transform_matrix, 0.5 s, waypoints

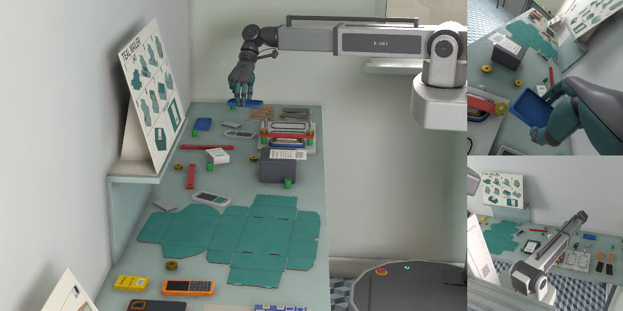R 701 -10 163, 0 0 -100, 21 98 0, 54, tips 16 12 122, 24 81 123, 7 80 123, -8 28 65, -17 30 57. Base. Camera 271 2451 941, 17 -91 -37, -98 -19 0
matrix: -0.978 0.210 -0.001 0.701 0.210 0.978 0.003 -0.010 0.002 0.002 -1.000 0.163; gripper: 0.054; thumb: 0.016 0.012 0.122; index: 0.024 0.081 0.123; middle: 0.007 0.080 0.123; ring: -0.008 0.028 0.065; little: -0.017 0.030 0.057
base: 0.000 0.000 0.000

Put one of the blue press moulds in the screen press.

matrix: -0.999 0.043 -0.008 0.601 0.043 0.999 0.000 -0.070 0.008 0.000 -1.000 0.153; gripper: 0.039; thumb: 0.016 0.030 0.119; index: 0.023 0.072 0.123; middle: 0.006 0.069 0.121; ring: -0.008 0.028 0.064; little: -0.017 0.030 0.058
